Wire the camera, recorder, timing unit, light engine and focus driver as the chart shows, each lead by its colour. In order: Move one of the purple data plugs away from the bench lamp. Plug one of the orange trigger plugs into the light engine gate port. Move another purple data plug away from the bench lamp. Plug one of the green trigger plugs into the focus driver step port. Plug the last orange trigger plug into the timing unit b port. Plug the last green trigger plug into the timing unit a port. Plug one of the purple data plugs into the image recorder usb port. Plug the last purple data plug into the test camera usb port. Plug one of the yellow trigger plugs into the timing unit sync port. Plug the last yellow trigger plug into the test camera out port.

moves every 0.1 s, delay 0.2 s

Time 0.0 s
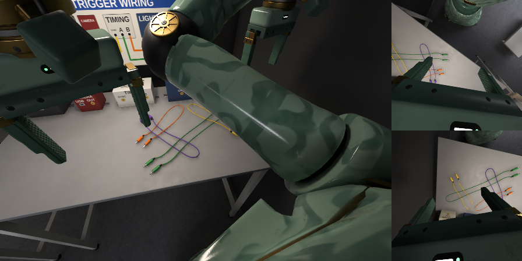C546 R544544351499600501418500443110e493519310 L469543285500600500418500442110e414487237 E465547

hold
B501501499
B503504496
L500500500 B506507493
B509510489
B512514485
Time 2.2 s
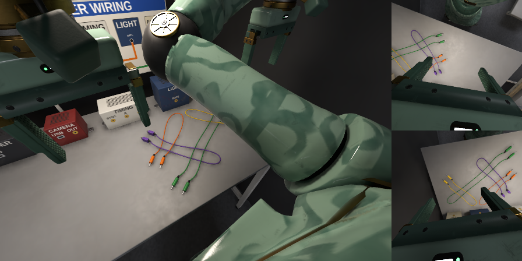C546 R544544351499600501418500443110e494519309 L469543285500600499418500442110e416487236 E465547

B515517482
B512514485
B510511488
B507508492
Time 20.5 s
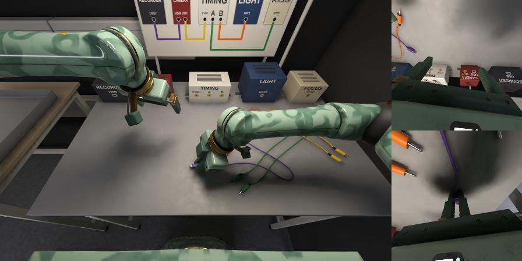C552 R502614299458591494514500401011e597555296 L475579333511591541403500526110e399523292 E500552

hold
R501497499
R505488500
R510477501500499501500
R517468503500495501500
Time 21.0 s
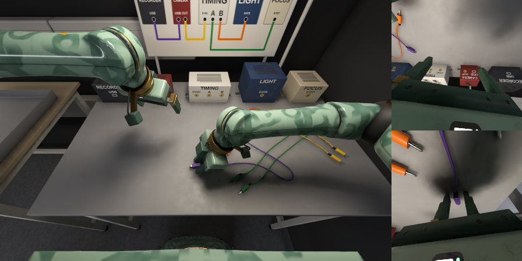C552 R502614299459591494514500401032e597554297 L475579333511591541403500526110e399523292 E500552

R523466507499490501500
R529474512499481502500
R532484516498474504500
R533491517497472504500
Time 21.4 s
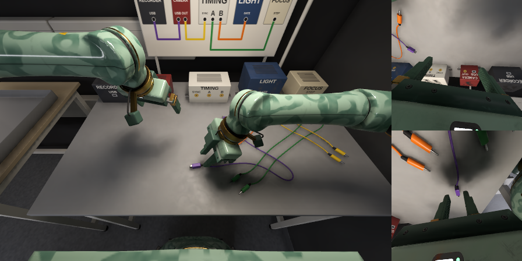C552 R509602301458590491521500402032e604547294 L475579333511591541403500526110e399523292 E500552

R533496516497471503500
R533501516497471503500
R530508515497474503500
R521519510497482502500
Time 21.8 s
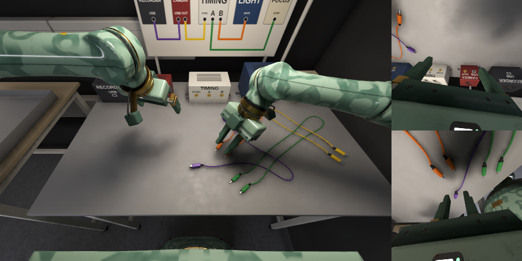C552 R523597309460587472557500418032e610546290 L475579333511591541403500526110e399523292 E500552

R511526505498491500500
R504523501
R501515500
R500507500501500500500
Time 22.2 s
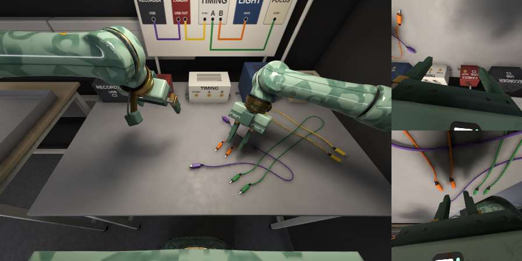C552 R532604313466585459577500437032e608550291 L475579333511591541403500526110e399523292 E500552

hold
hold
hold
R499501499
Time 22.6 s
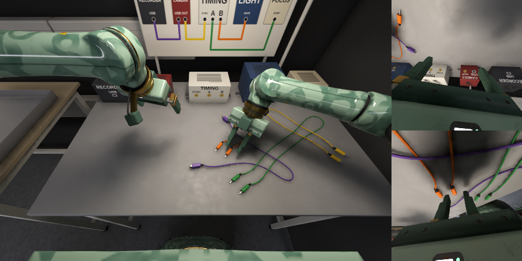C552 R533608314467585459578500437032e607552291 L475579333511591541403500526110e399523292 E500552

R497502499
R496503499
R496504499
R497504499
R497504499
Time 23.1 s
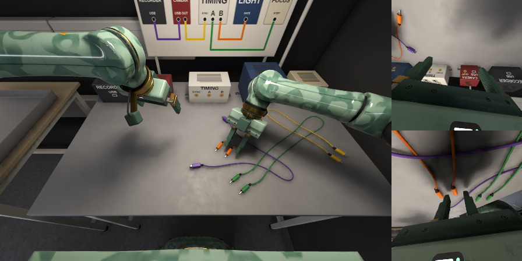C552 R531609313467585459578500437032e607553291 L475579333511591541403500526110e399523292 E500552

R498504499
R498504499
R499505500499500500500
R499505500
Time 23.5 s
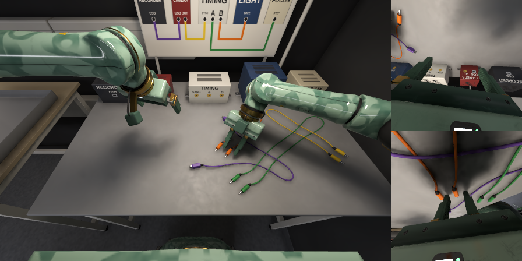C552 R530611313467585459578500437032e606554292 L475579333511591541403500526110e399523292 E500552

R500505499
R500505499
R500505500
R500500500
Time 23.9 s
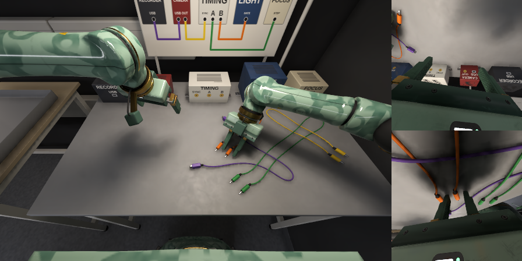C552 R530614313467585458578499437032e605556292 L475579333511591541403500526110e399523292 E500552

hold
hold
hold
hold
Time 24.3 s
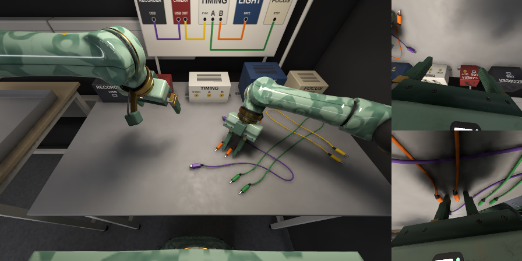C552 R530614313467585458578500437032e605556292 L475579333511591541403500526110e399523292 E500552

hold
R500500500500500500468
hold
hold
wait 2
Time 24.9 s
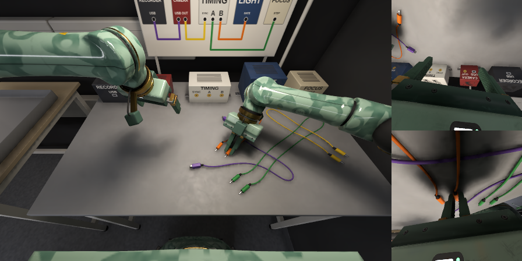C552 R530614313467585458578500437010e605556292 L475579333511591541403500526110e399523292 E500552

hold
R500488499
R501475500501502500500
R506467506501510500500
R512466511500518500500
R517474516499525500500
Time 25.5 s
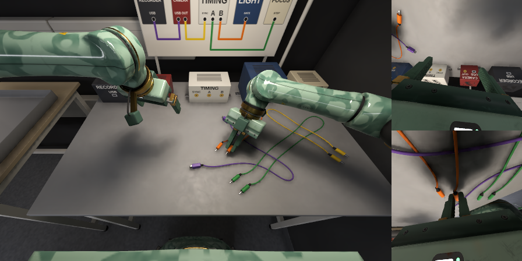C552 R530607314466585460576500435010e606553292 L475579333511591541403500526110e399523292 E500552

R520484519500530500500
R521492521500532501500
R521496521500532501500
R522498521500531500500
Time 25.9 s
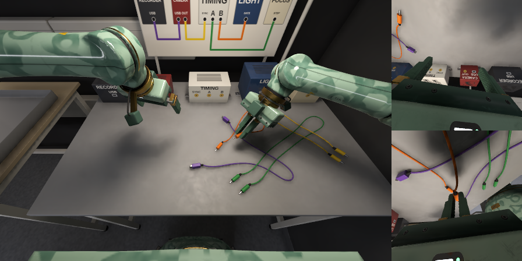C552 R538597321453585476545500410010e615547286 L475579333511591541403500526110e399523292 E500552

R523498521501531500500
R523499521501532500500e515493482
R524499521501532500500
R524499521501531500500
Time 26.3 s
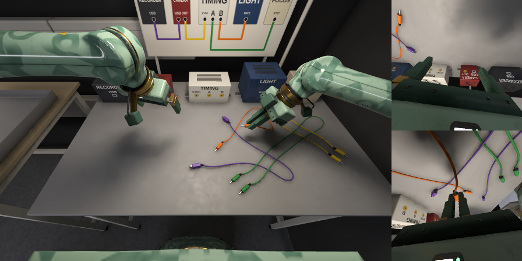C552 R548597331447585500498500400010e623546277 L475579333511591541403500526110e399523292 E500552

R524499521500531500500
R525499521500532500500
R526499521501532500500
R526499520501532500500
